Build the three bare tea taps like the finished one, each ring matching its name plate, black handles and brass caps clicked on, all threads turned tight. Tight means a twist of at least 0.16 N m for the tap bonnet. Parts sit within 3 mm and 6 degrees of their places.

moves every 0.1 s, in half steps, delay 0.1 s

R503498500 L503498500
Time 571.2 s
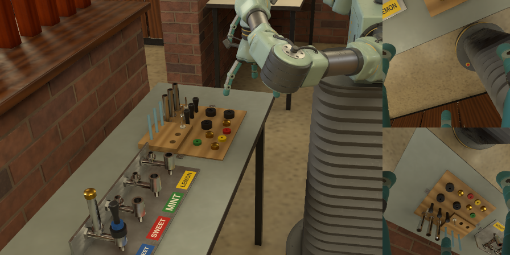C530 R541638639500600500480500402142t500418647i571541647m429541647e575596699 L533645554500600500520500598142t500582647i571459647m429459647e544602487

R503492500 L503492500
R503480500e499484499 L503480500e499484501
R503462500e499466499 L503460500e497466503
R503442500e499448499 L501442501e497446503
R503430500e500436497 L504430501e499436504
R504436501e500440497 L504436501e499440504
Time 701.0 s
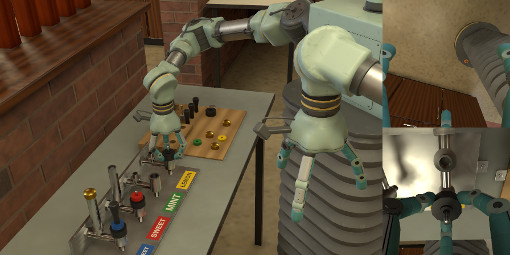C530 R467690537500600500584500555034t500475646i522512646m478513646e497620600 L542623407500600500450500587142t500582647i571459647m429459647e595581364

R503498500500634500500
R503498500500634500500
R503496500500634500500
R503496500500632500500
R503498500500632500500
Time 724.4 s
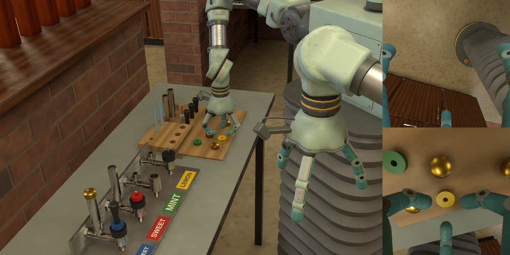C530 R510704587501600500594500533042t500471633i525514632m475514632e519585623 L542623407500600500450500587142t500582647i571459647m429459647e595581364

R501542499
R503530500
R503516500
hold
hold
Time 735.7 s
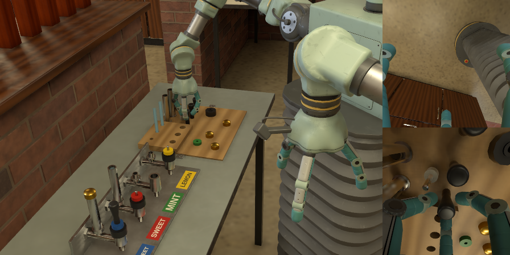C530 R480700617500600500582500442028t500478647i519511647m481511647e522584624 L542623407500600500450500587142t500582647i571459647m429459647e595581364

Rt500505500i496497500m505498500
Rt500505500i496498500m505498500
Rt500505500i495498500m505497500
Rt500501499i499500499m501499499
Rt500504498i495497497m505497497
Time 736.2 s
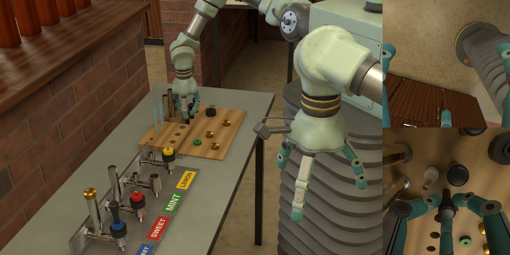C530 R480700617500600500582500442018t500484647i515509647m485509648e522584624 L542623407500600500450500587142t500582647i571459647m429459647e595581365

Rt500505497i493495496m508495496
R503486500m507496496
R503466500i493496497
R501440496
R500420486500502500500
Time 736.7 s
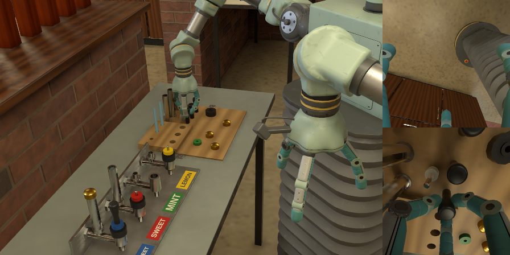C530 R480697617500600500582500442017t500484646i515508646m486508646e522583624 L541623407500600500450500587142t500582647i571459647m429459647e595581365

R493416461
R484428424500506500500
R477442396500508500500
R473452381500510500500e480516495
R471454376500510500500
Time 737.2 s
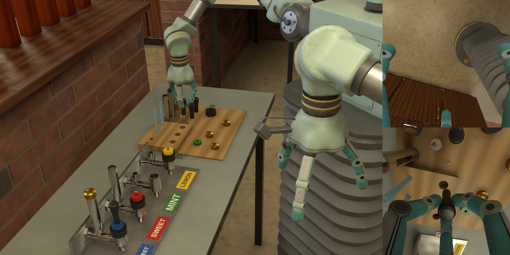C530 R477682605500600500579500439017t500484646i515508646m486508646e524574623 L542623407500600500450500587142t500582647i571459647m429459647e595581364

R470456375500510500500
R471458376500510500500
R472460375500508500500
R474460376500508500500
R474462382499508501500
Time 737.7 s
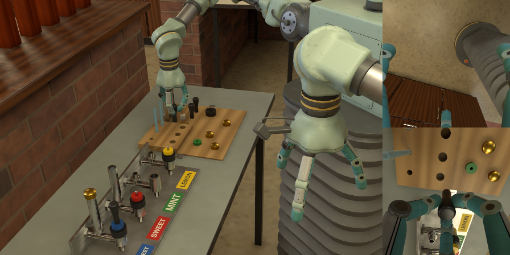C530 R470674578500600501575500434017t500484646i515508646m486508646e518583622 L542623407500600500450500587142t500582647i571459647m429459647e595581364

R474464385499510501500e446684452
R474462382499512501500e430654426
R472462375500512500500e412608403
R472462369500510500500e406562395
R471466368500510500500e406526392
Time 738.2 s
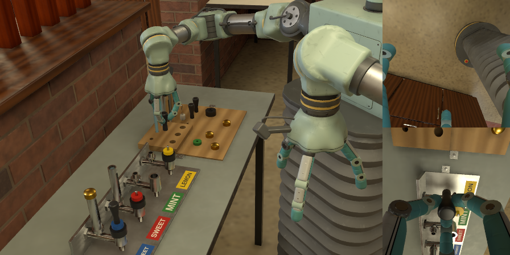C530 R464667552500600500570500429017t500484646i515508646m486508646e506616612 L541623408500600500450500587142t500582647i571459647m429459647e595581365

R471476368500510500500e412504392
R471486371500510500500e419492391
R471494371500510500500e426486389
R469496372499510501500e435484389
R471500371499510501500e440486380
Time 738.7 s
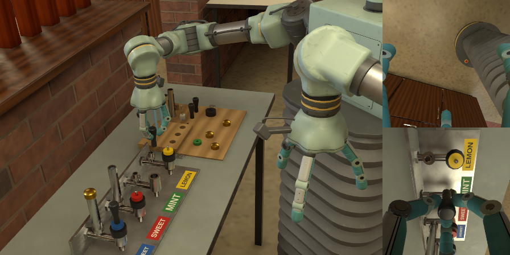C530 R458664524501600500565500424017t500484646i515508646m486508646e489618589 L542623407500600500450500587142t500582647i571459647m429459647e595581364

R469500369499510501500e448488377
R469502369499510501500e455492370
R471502373499508501500e464486375
R474504385500508500500
R479508406499508501500
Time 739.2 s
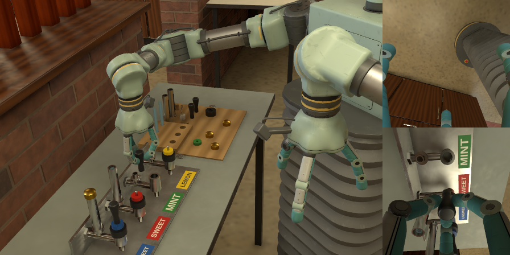C530 R451665496500600500559500419017t500484646i515508646m486508646e478615564 L542623407500600500450500587142t500582647i571459647m429459647e595581364

R487518438
R493524469
R498518490
hold
hold
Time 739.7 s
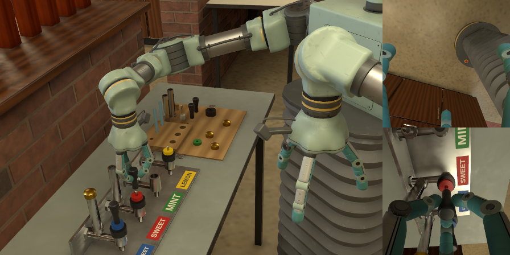C530 R449669485500600500557500418017t500484646i515508646m486508646e477616550 L542623407500600500450500587142t500582647i571459647m429459647e595581364

hold
Rt500505498m505497498
hold
hold
hold
R502496504
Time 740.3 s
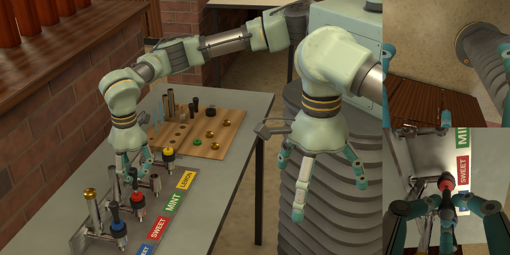C530 R449669485500600500557500418017t500484646i515508646m486508646e477616550 L542623407500600500450500587142t500582647i571459647m429459647e595581364

hold
hold
hold
R503502500501500499500
R503506500t500514493i483490490m517491490
Rt500526484i470482476m531483477
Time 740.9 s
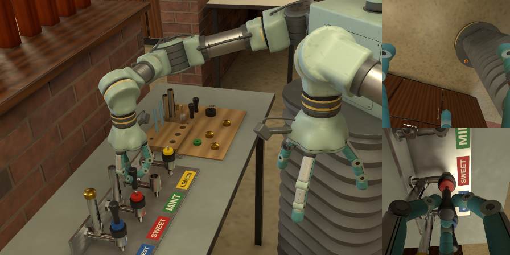C530 R449669485500600500557500418017t500484646i515508646m486508646e477616550 L542623407500600500450500587142t500582647i571459647m429459647e595581364

Rt500535474i460477460m540477461
hold
Rt500533475
Rt500532476
hold
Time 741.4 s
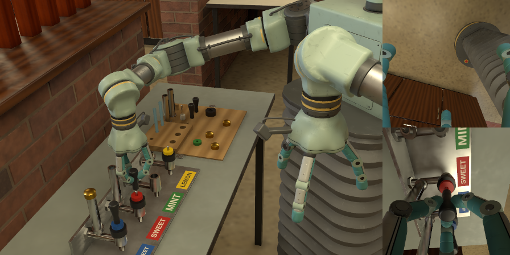C530 R449670485501600500557500418013t500487645i514508645m488508645e477617550 L542623407500600500450500587142t500582647i571459647m429459647e595581364

R501498501
R501500501499500501500
R501504501
R503508503
R503510503
R501512501
R501514501
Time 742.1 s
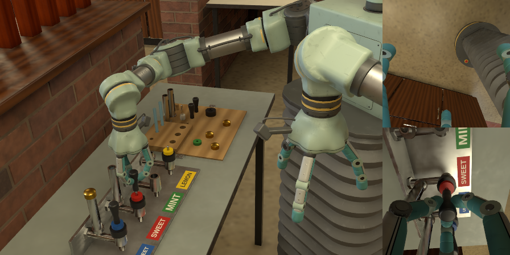C530 R449671485500600500557500418013t500487645i514508645m488508645e477618550 L542623407500600500450500587142t500582647i571459647m429459647e595581364

R501518501
hold
R501506501e500500494
Re498494496
hold
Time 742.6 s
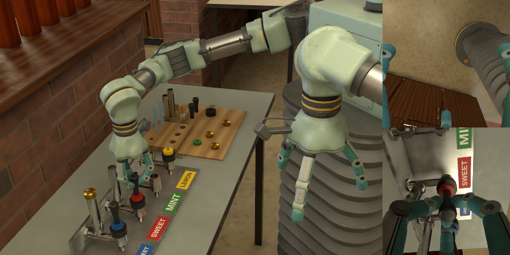C530 R449674485500600500557500418013t500487645i514508645m488508645e478620550 L542623407500600500450500587142t500582647i571459647m429459647e595581364

hold
hold
R501506501
R503514503
R503522503
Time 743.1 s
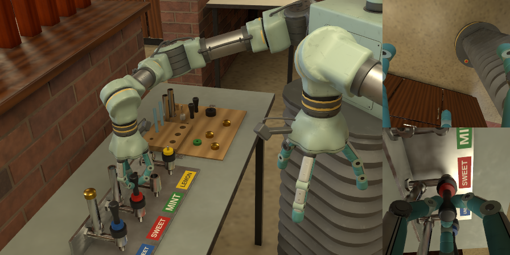C530 R449674485500600499557499418013t500487645i514508645m488508645e477619550 L542623407500600500450500587142t500582647i571459647m429459647e595581364

R503528503
R501532501
R501532501
Ri461477463
R503528503
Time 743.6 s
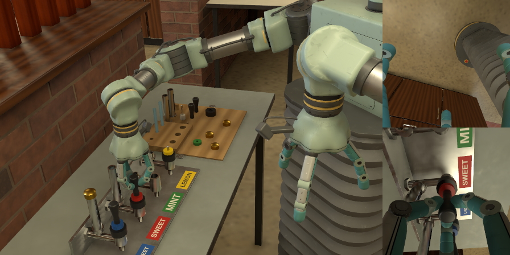C530 R449675485499600499557499418013t500487644i513508644m488508645e478620550 L542623407500600500450500587142t500582647i571459647m429459647e595581364

R503520503
R504510504
R504504504
R504498504
R503498503
hold
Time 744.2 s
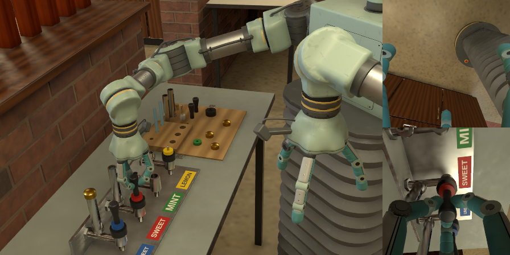C530 R449675485500600500557500418013t500487644i514508645m488508645e477619550 L541623407500600500450500587142t500582647i571459647m429459647e595581365

hold
R503490503
R503480503
R501476501
R503480503
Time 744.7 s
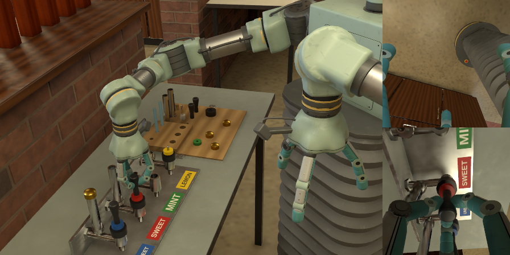C530 R449674485500600500557500418013t500487644i514508645m488508645e477618550 L542623407500600500450500587142t500582647i571459647m429459647e595581364

R504488501
hold
hold
R501502501
R501512501
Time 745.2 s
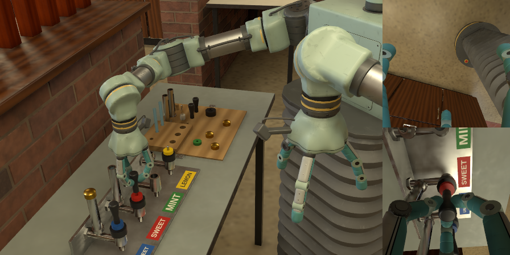C530 R449672485500600500557500418013t500487644i514508645m488508645e477617551 L541623407500600500450500587142t500582647i571459647m429459647e595581364

R503516503
R504514501
R501508501
hold
hold
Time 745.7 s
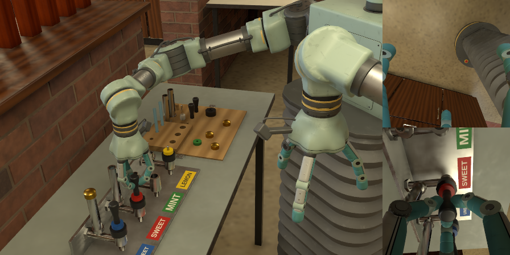C530 R449675485500600500557500418013t500487644i514508645m488508645e477619551 L542623407500600500450500587142t500582647i571459647m429459647e595581364

hold
R501498501t500525484i468481474m531481474
R501496501t500509495i487493493m512493493
Rt500499500i500500501m500500501
R501492501t500498500i501501500m499501500
R504476501t500498500i502501500m498501500
R503454503t500497499i503502499m497502499
R506430508t500492500i507504500m492504500
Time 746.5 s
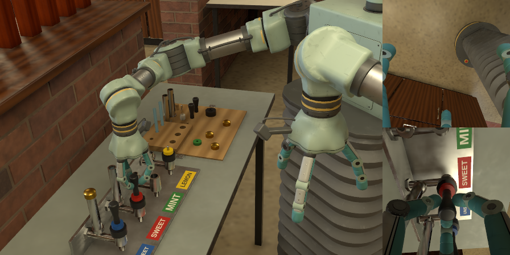C530 R449674485500600500557500418019t500483645i516509646m485509646e477618550 L542623407500600500450500587142t500582647i571459647m429459647e595581364

R508420521t500491501i507504501
R517440558500498500500i505503501m494503501
R527472594500496500500t500497501i502501501
R533500622500494500500
R535510632499494499500
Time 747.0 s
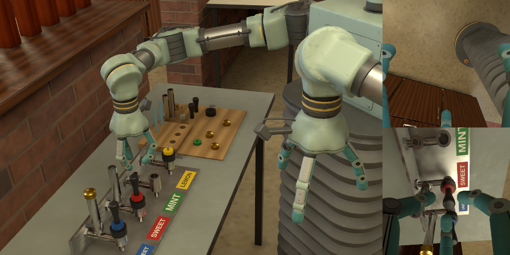C530 R451662493500600500557500418036t500474646i523513646m478513646e477611559 L542623407500600500450500587142t500582647i571459647m429459647e595581364

R536512633500494500500
R536512631501494499500
R538514629501494499500
R538514629501494499500
R536516631500494500500
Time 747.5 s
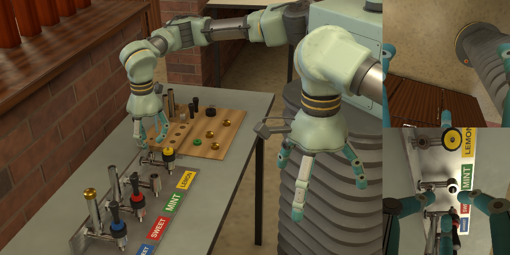C530 R457665521500600500561500421037t500474646i523513647m477513646e485611586 L542623407500600500450500587142t500582647i571459647m429459647e595581364

R536518631500494500500
R536518631500494500500
R538518629
R538520629501496499500
R536520628501494499500
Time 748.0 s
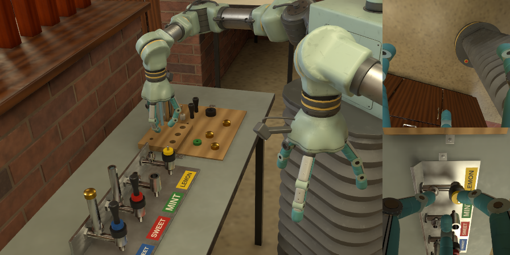C530 R464669549500600499564500424037t500474646i523513647m477513646e501606609 L542623407500600500450500587142t500582647i571459647m429459647e595581364

R536522628500494500500
R536522628500494500500
R536524628501494501500
R536524628
R538526626500494500500
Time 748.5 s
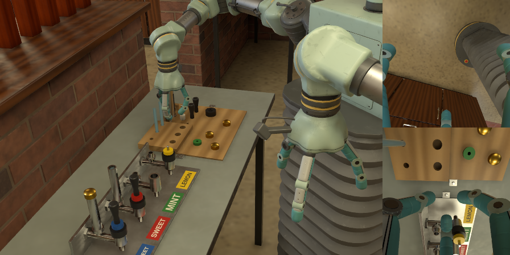C530 R471674576500600500568499426037t500474646i523513647m477513646e519594624 L542623407500600500450500587142t500582647i571459647m429459647e595581364

R538528626
R538528626500494500500
R536530628501494501500
R536530628501494501500
R536530625
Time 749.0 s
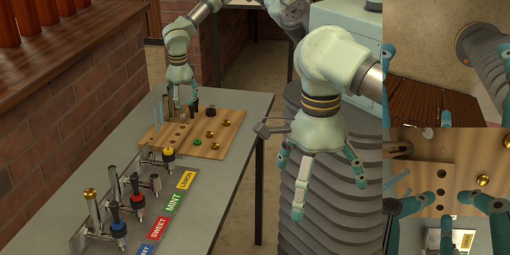C530 R478681604500600499571499429037t500474646i523513647m477513646e532584629 L542623407500600500450500587142t500582647i571459647m429459647e595581364

R533528614500496500500e523498508
R530528600501496501500e516506507
R522530570e504514504
R514532543
R506524517
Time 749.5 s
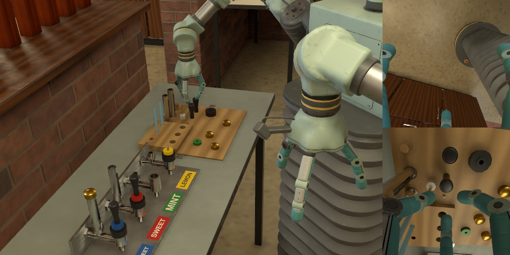C530 R484688627500600500573500431037t500474646i523513647m477513646e537583631 L542623407500600500450500587142t500582647i571459647m429459647e595581364

hold
hold
hold
hold
hold
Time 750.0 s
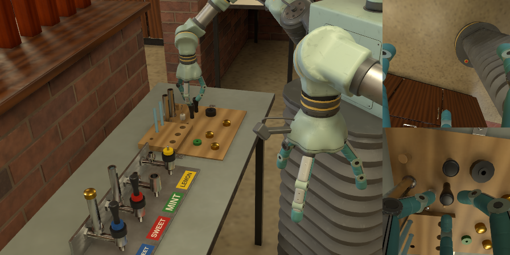C530 R484691630500600500573500432037t500474646i523513647m477513646e536584631 L542623407500600500450500587142t500582647i571459647m429459647e595581364

hold
hold
R503496497
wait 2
R504496498500498500500
hold
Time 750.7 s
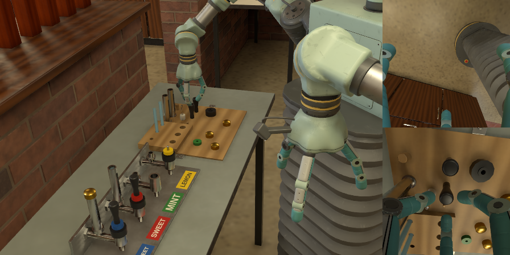C530 R484691629500600500573500431037t500474646i523513647m477513646e536584631 L542623407500600500450500587142t500582647i571459647m429459647e595581364

hold
R501512499
R501528499
R501544499
R503544500
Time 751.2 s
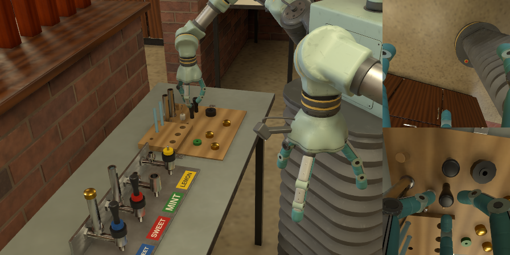C530 R484694629500600500573500432037t500474646i523513647m477513646e535585631 L542623407500600500450500587142t500582647i571459647m429459647e595581364

R503532500
hold
hold
hold
hold
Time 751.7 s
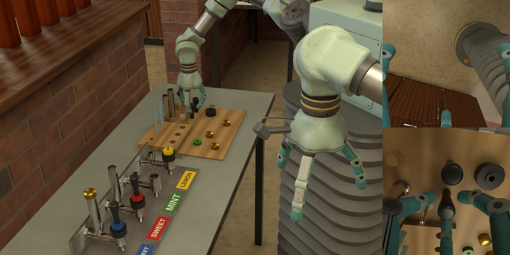C530 R484700629500600500573500432037t500474646i523513647m477513646e532588630 L541623407500600500450500587142t500582647i571459647m429459647e595581364

Rt500503500i496498500m503498500
Rt500504500i495498500m504498500
Ri495498500
Rt500504500i495497500m504497500
Rt500504500i495497500m504497500
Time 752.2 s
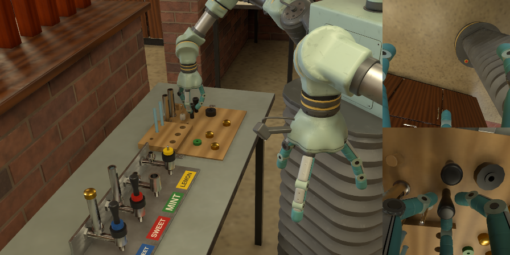C530 R484700629500600500573500432028t500478646i519511647m481512646e532588630 L541623407500600500450500587142t500582647i571459647m429459647e595581364

Rt500504500i495497500
Rt500504500i495497499m504498500
Rt500504500i495497499m504498500
Rt500499500i499499500m502499500
Rt500502499i495497498m504498498
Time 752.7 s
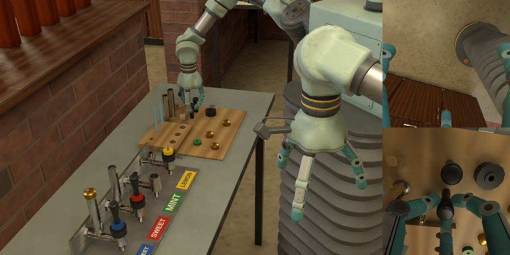C530 R484700629500600500573500432019t500482647i514508647m484509647e532588630 L542623407500600500450500587142t500582647i571459647m429459647e595581364

R503494500t500505498i492495496m507496496
R503478500i492496496
R503454497t500503498i495498497m503498498
R500430489
R498416473
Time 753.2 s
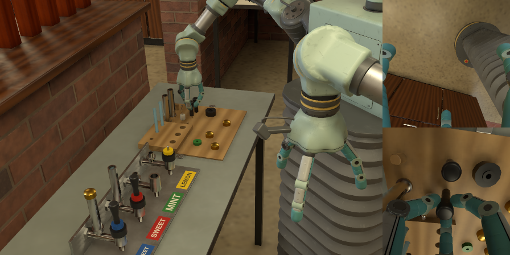C530 R484696629500600500573500432018t500482646i513508647m485508646e533587630 L541623407500600500450500587142t500582647i571459647m429459647e595581364

R490422438t500503499m504498498e520474502
R483436404e501488499
R478450378e483504495
R477454371
R475458369
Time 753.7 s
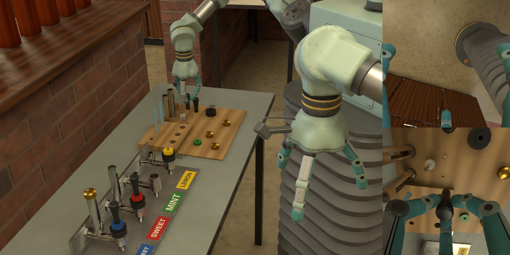C530 R481682612500600500573500432018t500482646i513508646m485508646e537582631 L542623407500600500450500587142t500582647i571459647m429459647e595581364

R476460368
R476462368i496497499
R479464368
R476466368
R476468368
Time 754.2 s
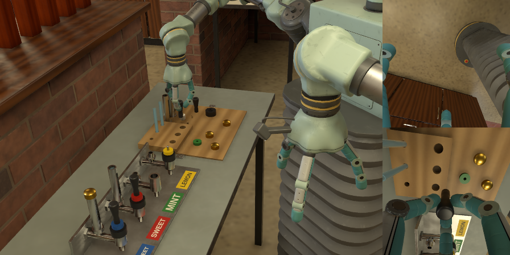C530 R476674584500600500573500432018t500482646i513508647m485508646e527587628 L542623407500600500450500587142t500582647i571459647m429459647e595581364

R475468366
R475470366
R476472365
R478476366
R479478376e411556413
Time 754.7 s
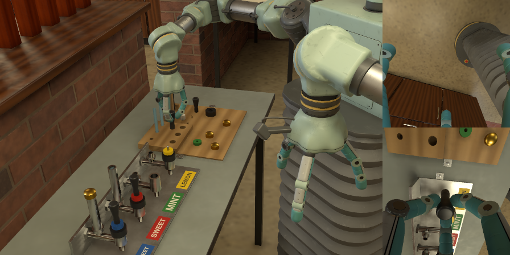C530 R471668556500600500573500432018t500482646i513507647m485508646e510602617 L541623407500600500450500587142t500582647i571459647m429459647e595581364

R481484392
R488498423
R494514453
R501516482
R503510494
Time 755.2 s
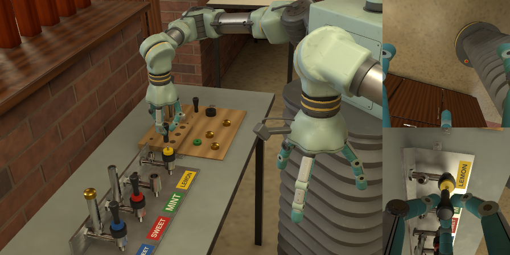C530 R467668537500600500573500432018t500482646i513507647m485508646e496611602 L541623407500600500450500587142t500582647i571459647m429459647e595581364

hold
hold
hold
R504500501t500506497i493495495m506496497
R507502501501500499500t500514494i482489489m516491491
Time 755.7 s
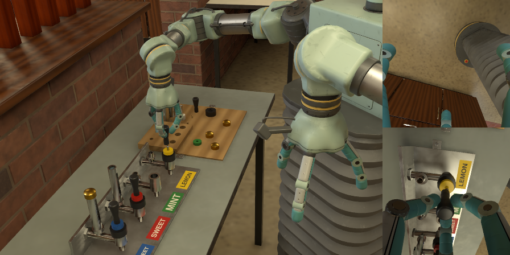C530 R467669537500600500573500432018t500482646i513507647m485508646e496612602 L542623407500600500450500587142t500582647i571459647m429459647e595581364

Rt500523487i472483478m527485481
Rt500525485i470482475m531483477
R503498500i470482475
hold
hold
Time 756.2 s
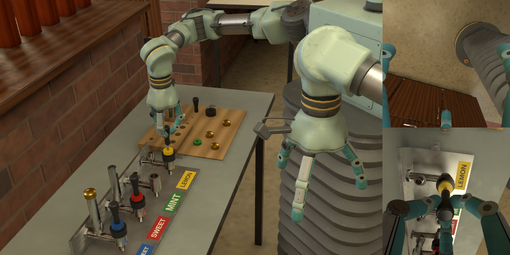C530 R468669537501600501573500432014t500484645i512507646m486508645e496612602 L542623407500600500450500587142t500582647i571459647m429459647e595581364

R503498500
R503500500500500503500
R503504500
R503506500
R503508500499500501500
R503510500
R503514500
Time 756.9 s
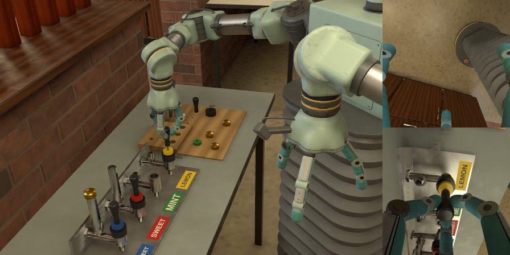C530 R468671537499600501573501432014t500484645i512507646m486508645e496613602 L542623407500600500450500587142t500582647i571459647m429459647e595581364

R501518501
hold
R503506500
hold
hold
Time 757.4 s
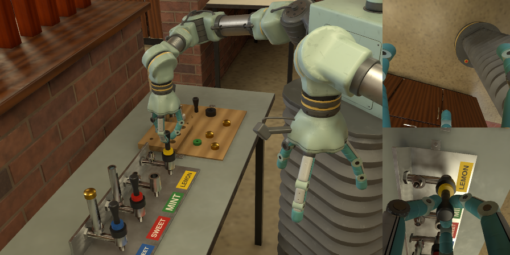C530 R468674537499600500573501432014t500484645i512507646m486508645e496614602 L542623407500600500450500587142t500582647i571459647m429459647e595581364

hold
R503506500
R503512500
R503520500t500527483i467481470m533480472
R503528500t500530480i464479466m536479468
R501530501t500532477i462478461m538477463
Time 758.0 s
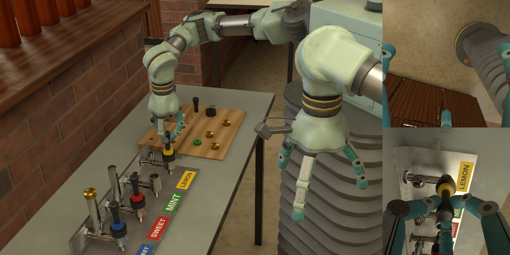C530 R468674537498600500573501432014t500485645i511506645m486507645e496614602 L542623407500600500450500587142t500582647i571459647m429459647e595581364

R503530503m539478462
R503528503i462478462m539478463
R503524503t500531478
R503516503
R503506503
R503500503
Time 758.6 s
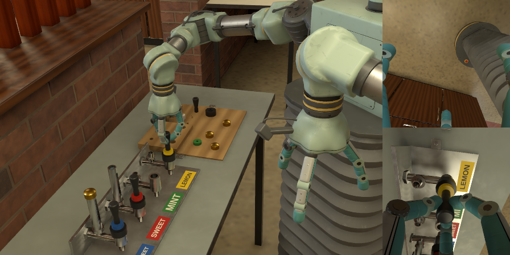C530 R468675537498600500573501432013t500485644i511507644m486508644e496615602 L542623407500600500450500587142t500582647i571459647m429459647e594581365

R503496503
R504496501
R504496501
hold
Rt500527483i466480469m535480470
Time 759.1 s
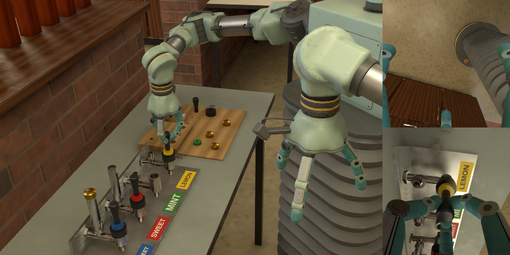C530 R468675537499600500573501432013t500485644i511507645m486508645e496614602 L541623407500600500450500587142t500582647i571459647m429459647e595581364

Rt500522487i471483476m530483477
R503496500
R503488500t500523486
R503482500
R503478500
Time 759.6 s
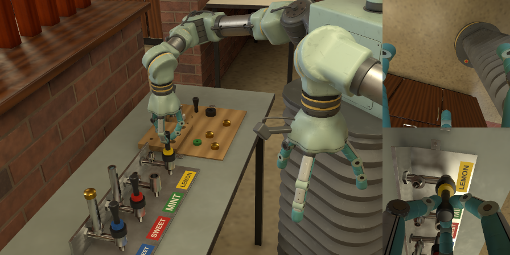C530 R468674537499600500573501432014t500484645i512506645m486508645e496614602 L542623407500600500450500587142t500582647i571459647m429459647e595581364

R503480500
hold
hold
Rt500527483i467481471m533481472
Rt500530480i464479465m536479467
